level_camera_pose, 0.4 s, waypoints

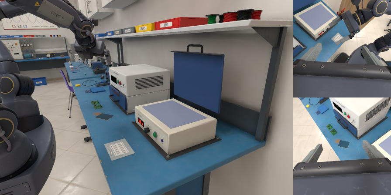R -232 82 801, -3 61 79, 98 17 -9, 110. L -347 -60 855, 55 68 -48, -45 -24 -86, 110. Camera 1254, -1 32 95, 100 3 0
R442521450497561579598517491110 L413485464555568452455476414110

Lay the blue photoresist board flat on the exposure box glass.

R431553468503568573595520478110
